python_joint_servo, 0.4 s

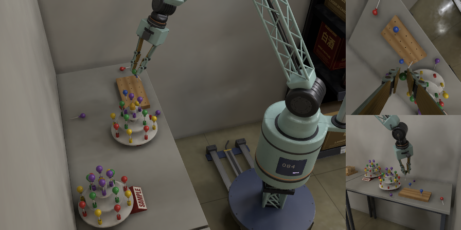R joints 113 28 109 41 35 58, -156 -766 220, 26 -37 -89, 44 87 -24, 23. Torso joints 50. Base. Camera 1372 -430 1397, -72 -7 -69, -11 99 0
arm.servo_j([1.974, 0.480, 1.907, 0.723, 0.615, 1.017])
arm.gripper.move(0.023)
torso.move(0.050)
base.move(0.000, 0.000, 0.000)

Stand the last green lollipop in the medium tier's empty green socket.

arm.servo_j([2.004, 0.457, 2.079, 1.250, 0.683, 0.446])
arm.gripper.move(0.000)
